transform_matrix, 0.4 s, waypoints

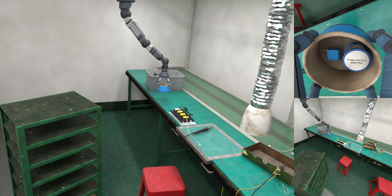R 377 -220 140, -4 -17 -98, 84 53 -13, 122, tips 0 -67 147, 64 -1 147, 0 71 147, -73 -1 148. Base. Camera -223 -2448 849, 18 92 -34, 98 -17 6
matrix: -0.545 0.837 -0.042 0.377 0.829 0.531 -0.172 -0.220 -0.122 -0.129 -0.984 0.140; gripper: 0.122; thumb: 0.000 -0.067 0.147; index: 0.064 -0.001 0.147; middle: 0.000 0.071 0.147; ring: -0.073 -0.001 0.148
base: 0.000 0.000 0.000

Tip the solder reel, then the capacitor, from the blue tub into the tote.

matrix: -0.545 0.837 -0.041 0.378 0.829 0.531 -0.172 -0.220 -0.122 -0.127 -0.984 0.140; gripper: 0.107; thumb: 0.000 -0.053 0.148; index: 0.041 0.001 0.146; middle: 0.003 0.049 0.148; ring: -0.052 -0.007 0.149
base: -0.006 0.043 -0.011
